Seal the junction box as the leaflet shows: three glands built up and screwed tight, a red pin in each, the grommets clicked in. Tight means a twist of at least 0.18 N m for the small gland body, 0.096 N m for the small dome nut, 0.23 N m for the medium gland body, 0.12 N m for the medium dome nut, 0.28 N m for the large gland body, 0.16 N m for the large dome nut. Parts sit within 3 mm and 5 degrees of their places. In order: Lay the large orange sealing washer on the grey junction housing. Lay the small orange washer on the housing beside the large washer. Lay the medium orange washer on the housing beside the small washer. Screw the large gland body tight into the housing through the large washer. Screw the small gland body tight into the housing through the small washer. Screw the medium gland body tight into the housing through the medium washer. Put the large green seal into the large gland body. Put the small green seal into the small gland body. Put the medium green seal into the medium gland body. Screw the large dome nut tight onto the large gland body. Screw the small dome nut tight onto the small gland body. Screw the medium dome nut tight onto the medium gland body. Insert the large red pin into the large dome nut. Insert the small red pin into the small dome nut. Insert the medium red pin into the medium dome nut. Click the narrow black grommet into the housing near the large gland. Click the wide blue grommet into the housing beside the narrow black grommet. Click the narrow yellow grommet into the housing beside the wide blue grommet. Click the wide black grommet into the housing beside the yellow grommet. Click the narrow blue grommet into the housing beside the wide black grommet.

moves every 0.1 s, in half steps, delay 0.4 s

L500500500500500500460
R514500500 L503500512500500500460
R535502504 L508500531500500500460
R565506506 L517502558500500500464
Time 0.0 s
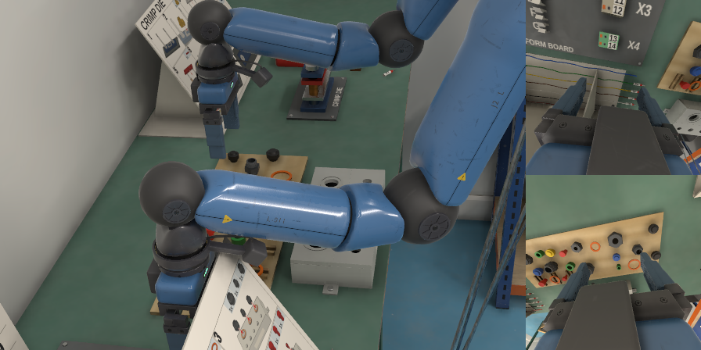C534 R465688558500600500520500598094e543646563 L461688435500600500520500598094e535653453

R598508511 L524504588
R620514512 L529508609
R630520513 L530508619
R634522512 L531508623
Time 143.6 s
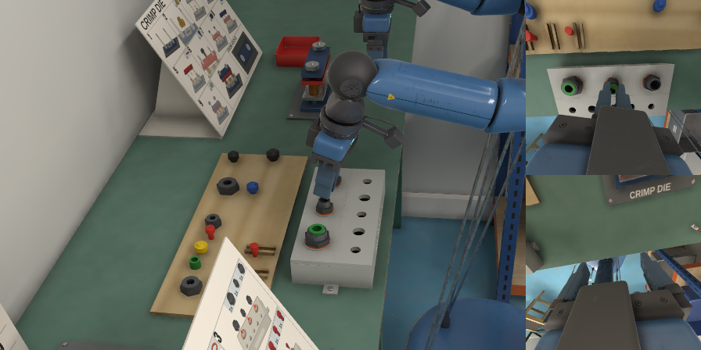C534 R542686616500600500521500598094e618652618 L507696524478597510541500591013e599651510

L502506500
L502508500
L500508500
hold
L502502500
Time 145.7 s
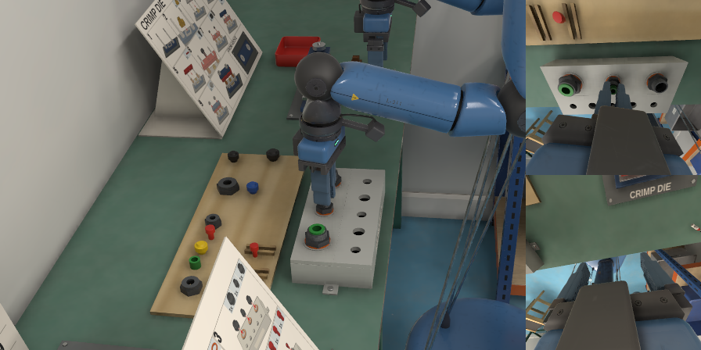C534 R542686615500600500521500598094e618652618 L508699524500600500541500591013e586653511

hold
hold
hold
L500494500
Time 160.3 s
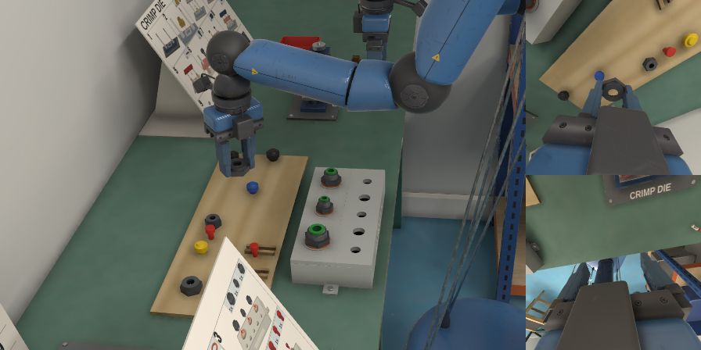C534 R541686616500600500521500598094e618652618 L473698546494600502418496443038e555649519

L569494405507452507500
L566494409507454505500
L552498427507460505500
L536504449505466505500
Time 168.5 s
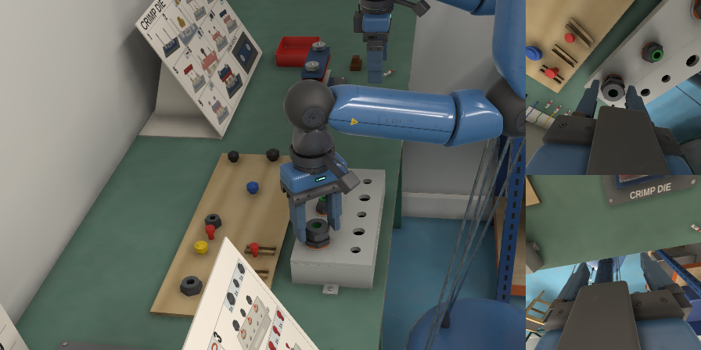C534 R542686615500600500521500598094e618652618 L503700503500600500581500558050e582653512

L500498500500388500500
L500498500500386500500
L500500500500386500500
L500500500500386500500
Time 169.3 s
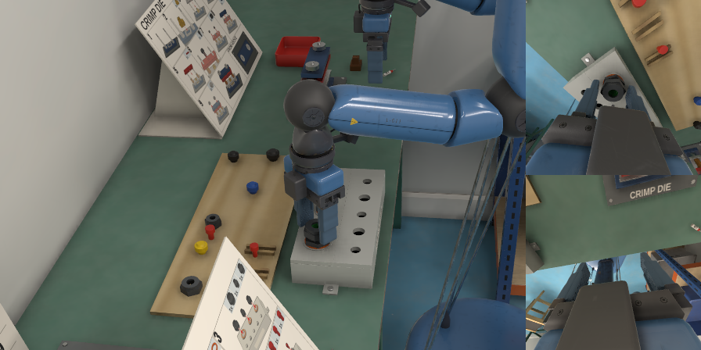C534 R542686615500600500521500598094e618652618 L503700503500600500428500569050e582653512

L500498500500386500500
L500498500500390500500
L500500500500412500500
L500500500500440500500
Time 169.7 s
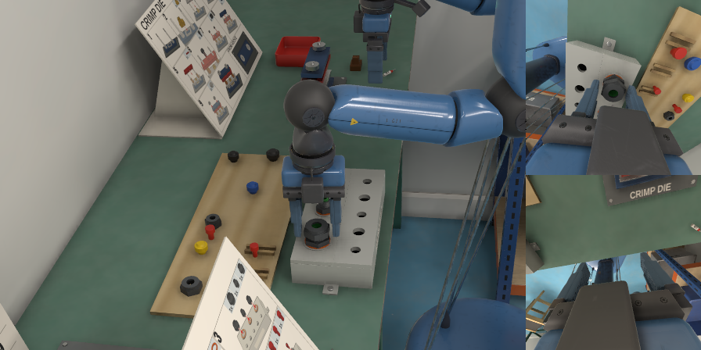C534 R542686615500600500521500598094e618652618 L503700503500600500401500489050e582653512

L500500500500470500500
hold
hold
L500500500500500500460
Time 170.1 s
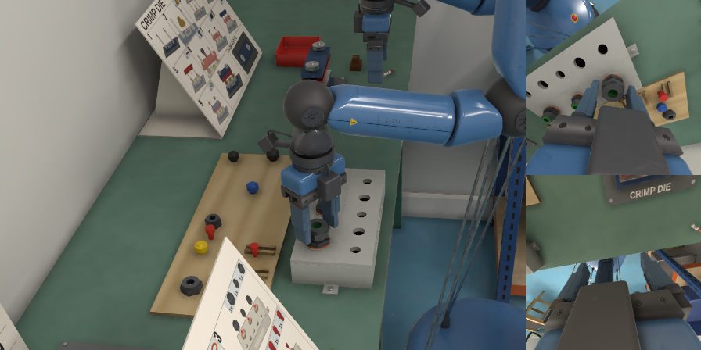C534 R542686615500600500521500598094e618652618 L503700503501600500429500429050e582653512

L500500500500500500460
L500498500500500500460
L500498500500504502460
L500498500498522502490
L500498500500546500490
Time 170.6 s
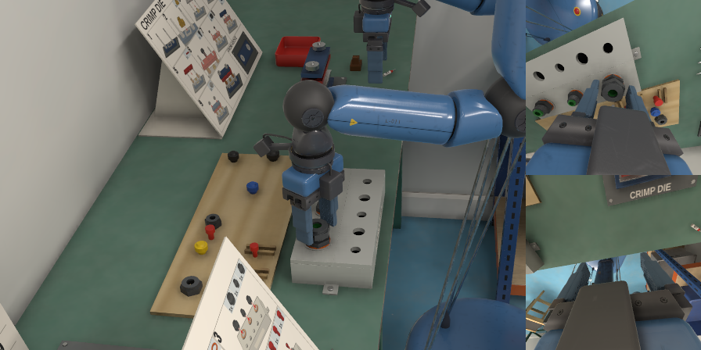C534 R542686615500600500521500598094e618652618 L503700503501600500432500427049e582653512

L500500500500576500490
L500500500500602502500
L500500500500612500500
L500500500500614500500
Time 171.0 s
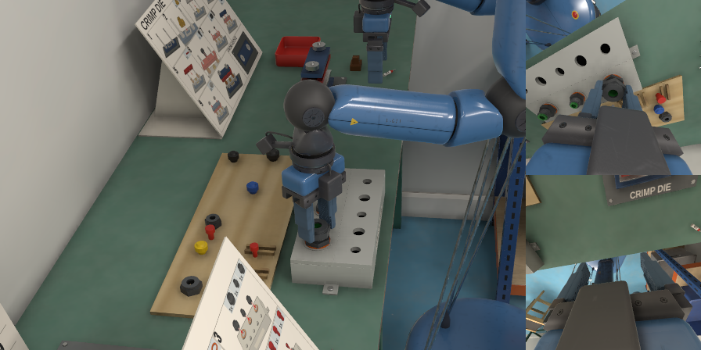C534 R541686615500600500521500598094e618652618 L503700503501600500420501440038e582653512

L500500500500614500500
L500500500500612500500
L500500500500614500500
L500500500500614500500
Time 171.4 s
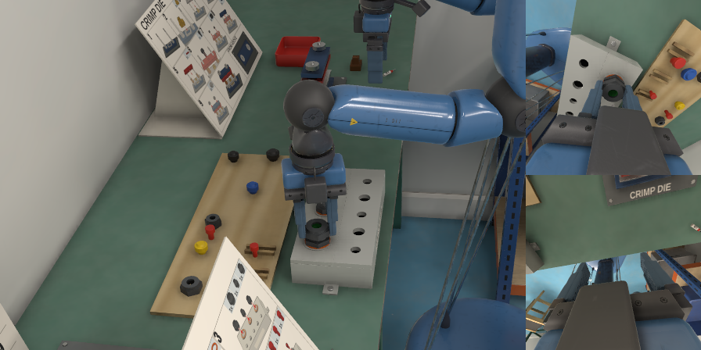C534 R542686615500600500521500598094e618652618 L503700503500600500402500518038e582653512

L502500500500614500500
L502500500500614500500
L502500500500614500500
L502500500500614500500
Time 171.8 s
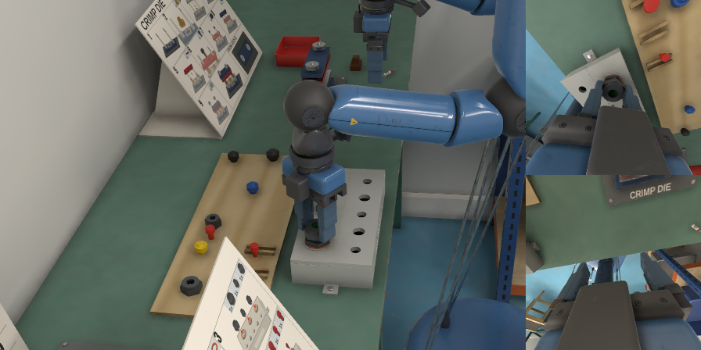C534 R542686615500600500521500598094e618652618 L503701503500600500451500587038e582653512

L502500500500614500500
L502500500500614500500
L502500500500612500500
L502500500500614498500
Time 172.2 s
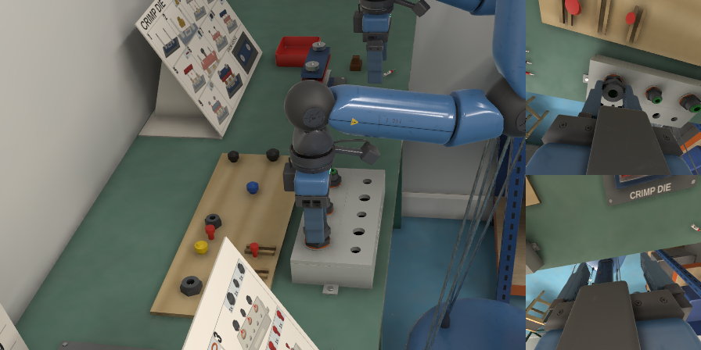C534 R541686616500600500521500598094e618652618 L503701503500600500536500593038e582653512

L502500500500614498500
L500500500500614500500
L500500498500614500500
L500500498500614500500
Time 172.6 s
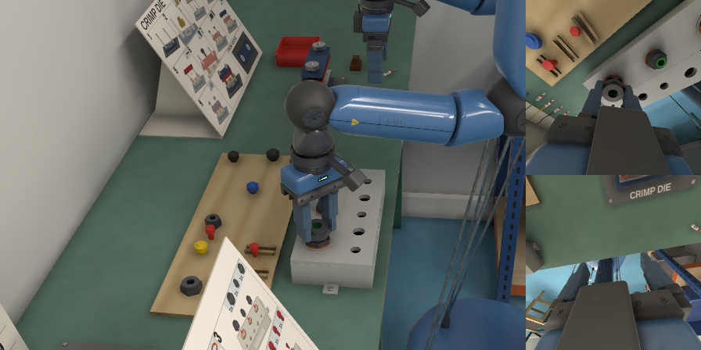C534 R541686616500600500521500598094e618652618 L503701503500600500595500532038e582653512

L500500498500614500500
L500500500500610500500
L500500500500588500500
L500498500500560500500
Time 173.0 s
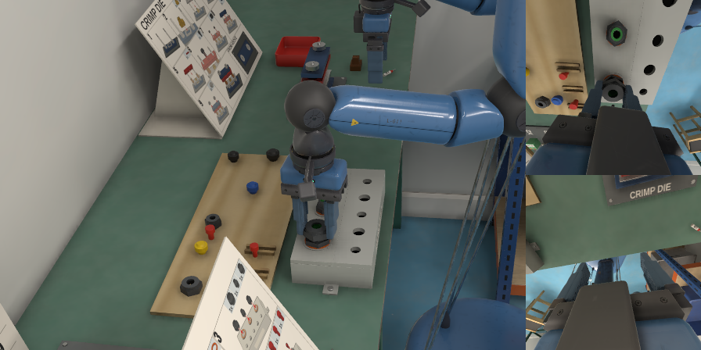C534 R542686616500600500521500598094e618652618 L503701503500600500585500447038e582653512

L500498500500530500500
hold
hold
L500498500500500500514
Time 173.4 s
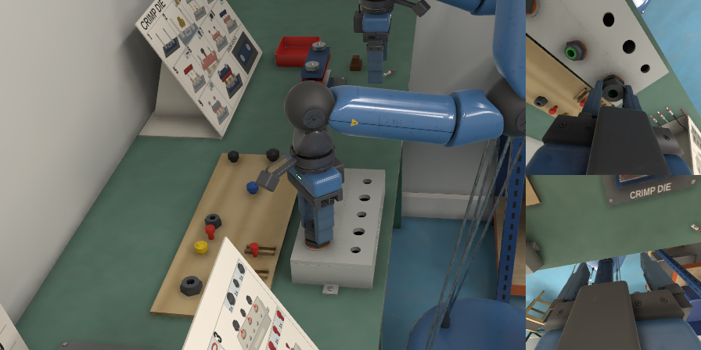C534 R542686615500600500521500598094e618652618 L503701503500600500534500406038e582653512

L500498500500500500512
hold
L500500500500496500500
L500500500500478500500
L500500500500454500500
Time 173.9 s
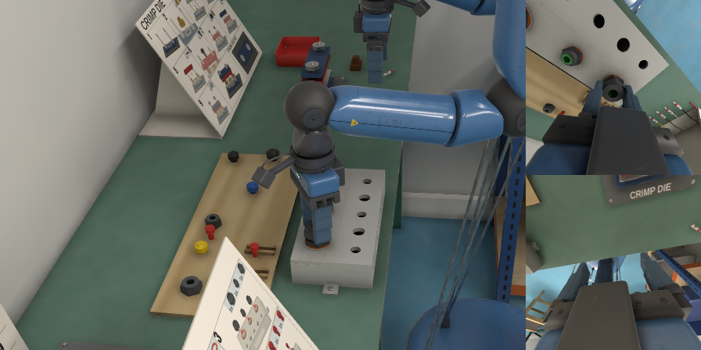C534 R542686615500600500521500598094e618652618 L503701503500600500530500405042e582653512

L500500500500424500500
L502500500500400500500
L502500500500390498500
L500500500500386498500
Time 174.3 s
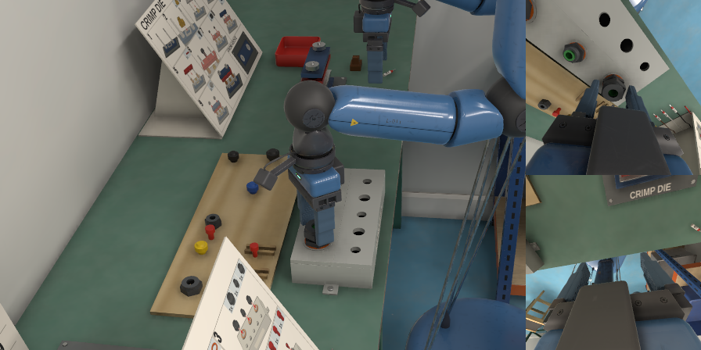C534 R542686615500600500521500598094e618652618 L503701503500600500547500412050e582653512

L500498500500386500500
L500498500500386500500
L500500500500386500500
L500500500500386500500
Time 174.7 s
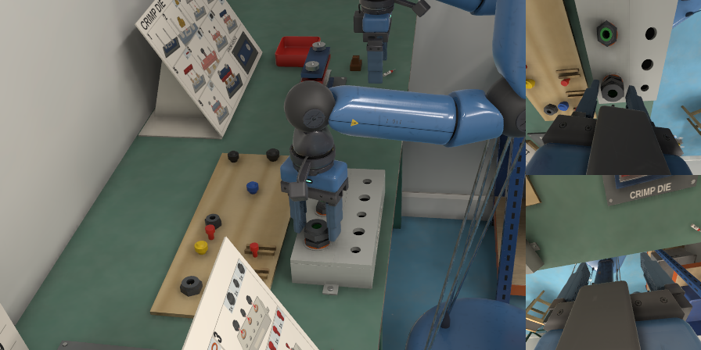C534 R542686615500600500521500598094e618652618 L503701503500600500597500474050e582653512

L500500500500386500500
L500500500500386500500
L500500500500388500500
L500500500500386500500
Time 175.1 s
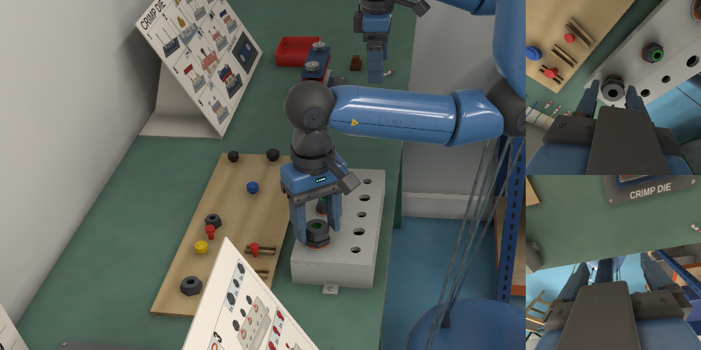C534 R542686615500600500521500598094e618652618 L503701503500600500581500558050e582653512

L500498500500386500500
L500498500500386500500
L500500500500386500500
L500500500500388500500
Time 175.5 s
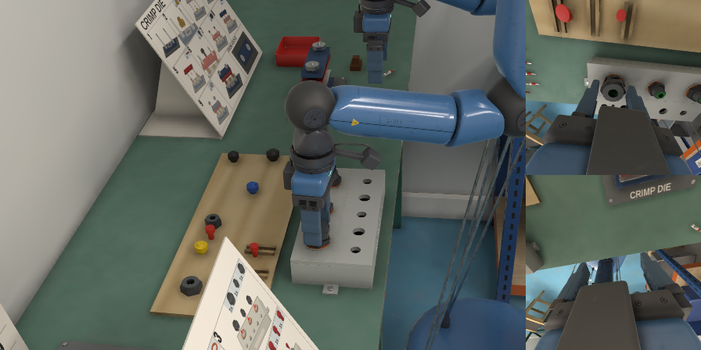C534 R542686615500600500521500598094e618652618 L503701503500600500507500600050e582653512

L500500500500388500500
L500500500500386500500
L500500500500386500500
L500498500500386500500
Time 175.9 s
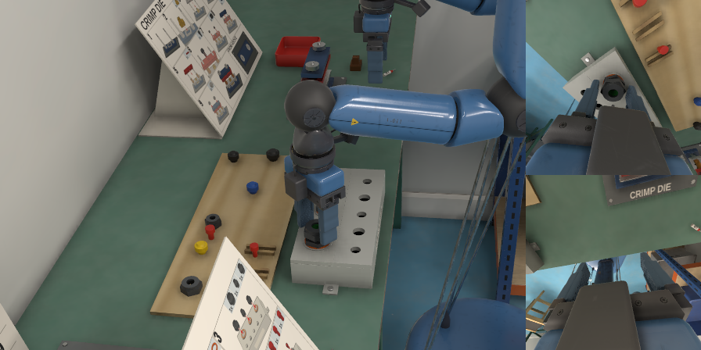C534 R542686615500600500521500598094e618652618 L503701503500600500428500569050e582653512

L502498500500386502500
L502500500500390502500
L500500500500414500500
L498500500500440500500
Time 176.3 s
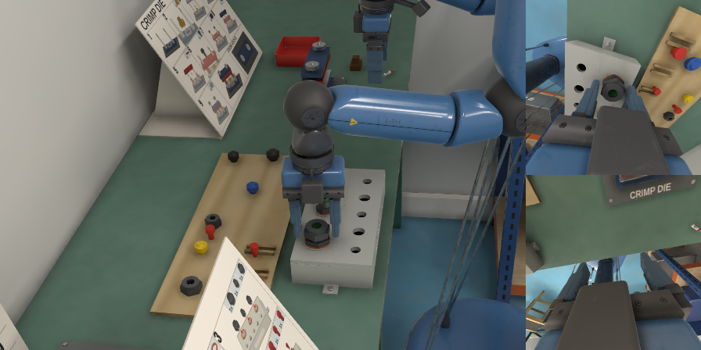C534 R542686615500600500521500598094e618652618 L503701503500600500401500488050e582653512

L500500500500468500500
hold
hold
L500498500500502500460
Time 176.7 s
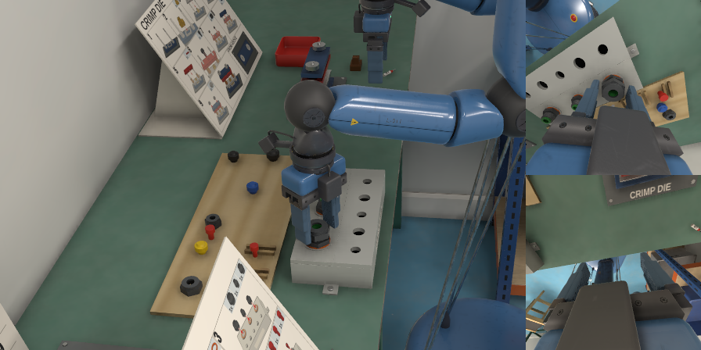C534 R542686615500600500521500598094e618652618 L503701503500600500430500429050e582653512

L500498500500502500460
L500500500500500500460
L500500500500504500500
L500500500500522500461
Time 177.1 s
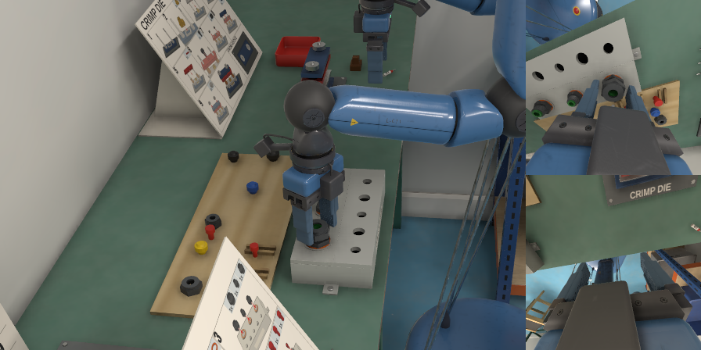C534 R542686615500600500521500598094e618652618 L503701503500600500432500426050e582653512

L500500500500544500500
L500500500500572500500
L500500500500594500500
L500500500500602500500
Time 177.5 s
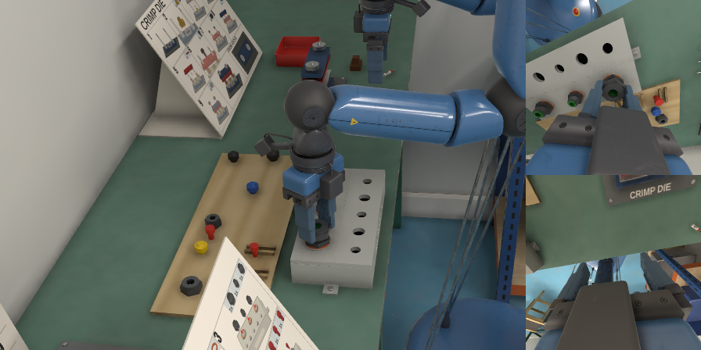C534 R542686615500600500521500598094e618652618 L503701503500600500427500432039e582653512

L500500500500604500500
L500500500500604500500
L500500500500604500500
L500500500500606500500
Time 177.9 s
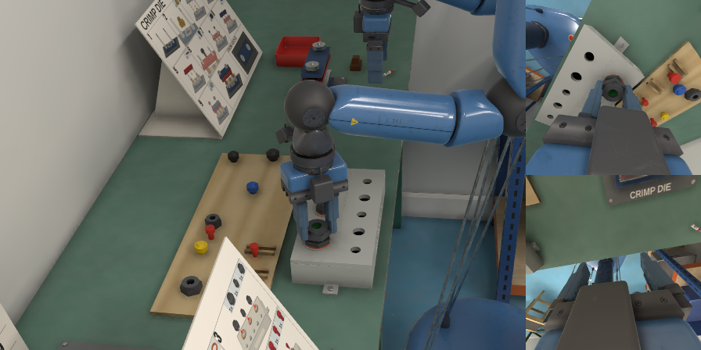C534 R542686615500600500521500598094e618652618 L503701503500600500400500491038e582653512

L500500500500606500500
L500500500500604500500
L502500500500604500500
L502500500500604500500
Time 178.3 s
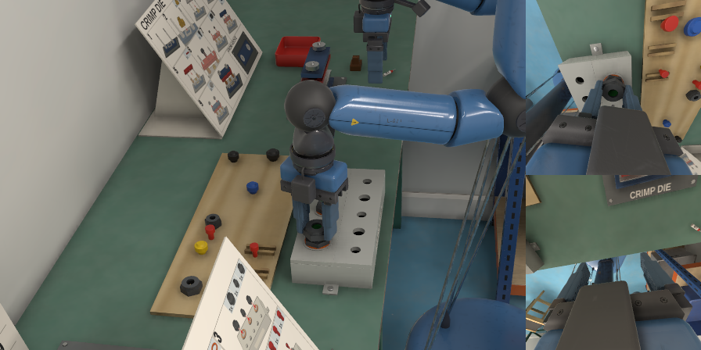C534 R542686615500600500521500598094e618652618 L503701503500600500425500566038e582653512

L502500500500604500500
L502500500500604500500
L502500500500604500500
L502500500500604500500
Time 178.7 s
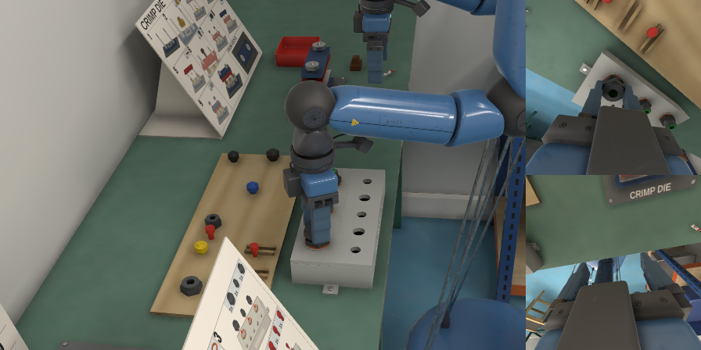C534 R541686616500600500521500598094e618652618 L503701503500600500496500600038e582653512

L502500500500604500500
L502500500500604500500
L500500500500606500500
L500500500500606500500
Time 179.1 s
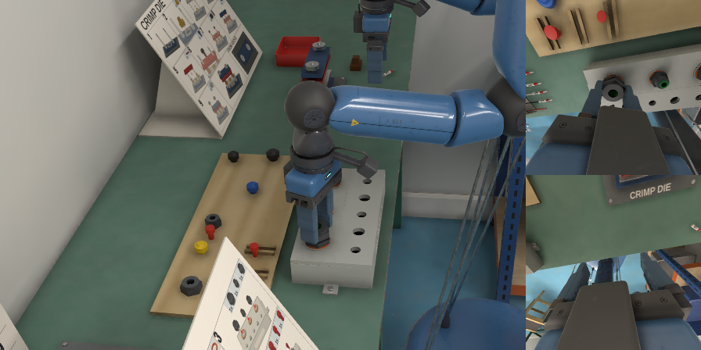C534 R541686616500600500521500598094e618652618 L503701503500600501569500572038e582653512

L500500500500604500500
L500500498500604500500
L500500498500604500500
L500500500500604500500
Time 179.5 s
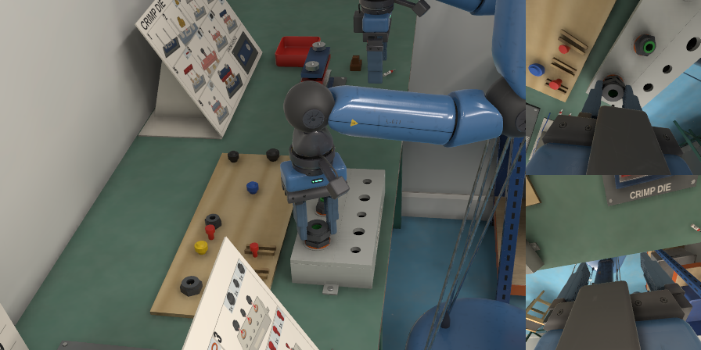C534 R542686615500600500521500598094e618652618 L503701503500600500600500500038e582653512

L500500500500600500500
L500500500500582502500
L500500500500558502500
L500500500500532500500
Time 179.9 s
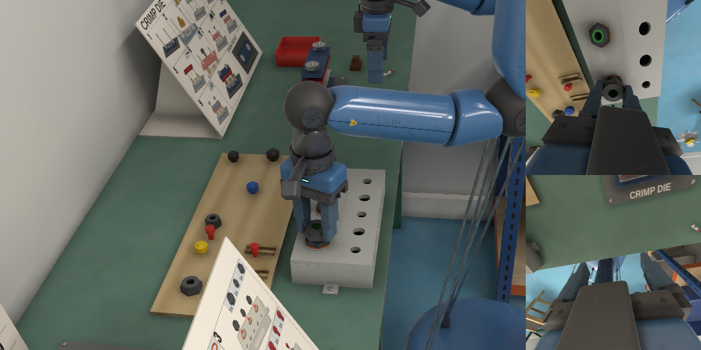C534 R542686616500600500521500598094e618652618 L503701503501600500569500428038e582653512

hold
hold
L500500500500498500514
L500500500500498500512
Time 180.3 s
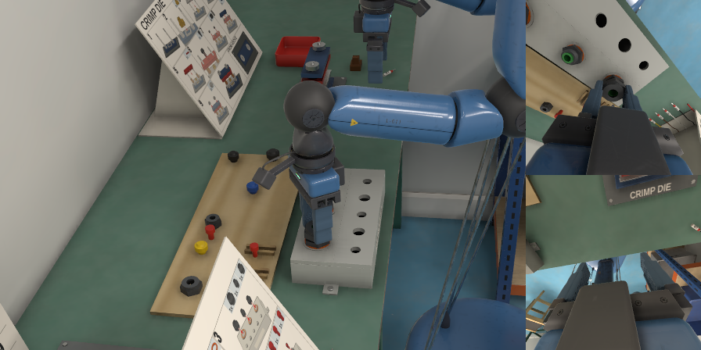C534 R542686615500600500521500598094e618652618 L503701503500600500530500404038e582653512

hold
L500500500500496500500
L500500500500478500500
L500500500500456500500
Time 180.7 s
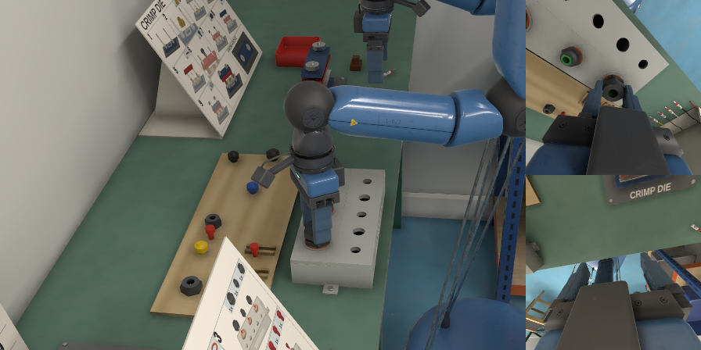C534 R542686615500600500521500598094e618652618 L503701503500600500530500404038e582653512

L500500500500430500500
L500500500500408500500
L500500500500400500500
L500498500500400500500
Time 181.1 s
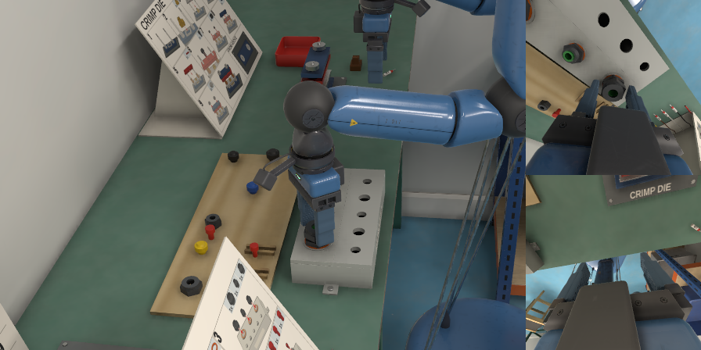C534 R542686615500600500521500598094e618652618 L503701503500600500546500411050e582653512

L500498500500400500500
L500500500500400500500
L500500500500400500500
L502500500500398500500
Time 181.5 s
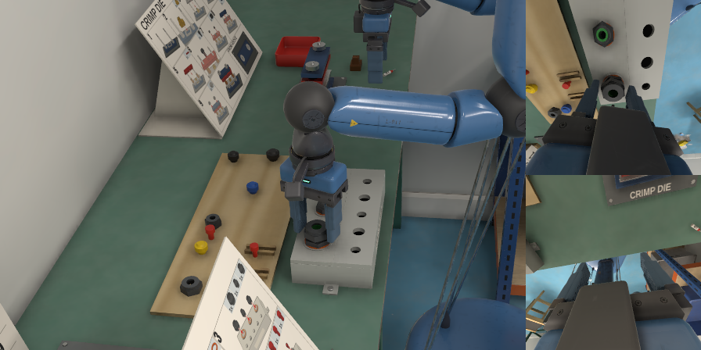C534 R542686615500600500521500598094e618652618 L503701503500600500594500465050e582653512

L500500500500398500500
L500500500500400500500
L500498500500400500500
L500498500500398500500
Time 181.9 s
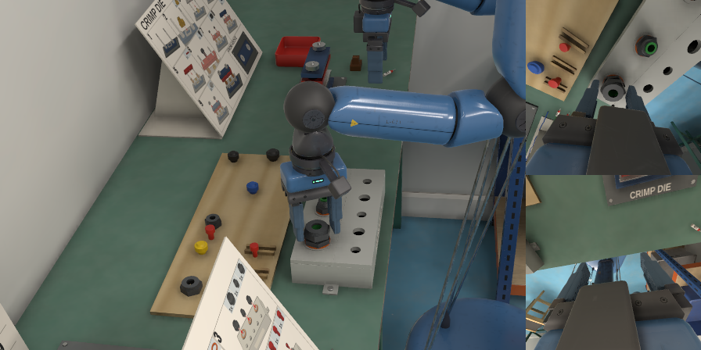C534 R542686615500600500521500598094e618652618 L503701503500600500591500542050e582653512

L500500500500398500500
L500500500500402500500
L500500500500420500500
L500500500500444500500
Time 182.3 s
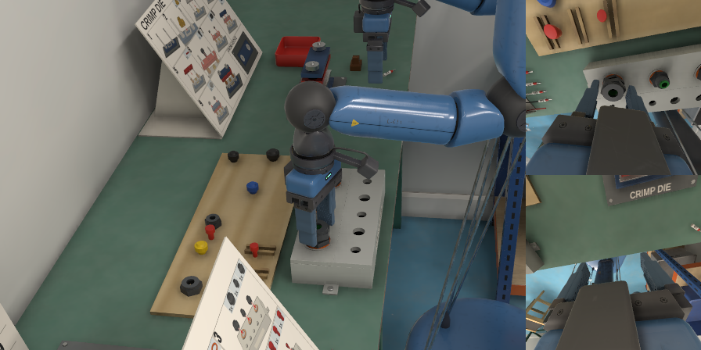C534 R542686615500600500521500598094e618652618 L503701503500600500535500594050e582653512

L500500500500470500500
hold
hold
L500498500500500500460
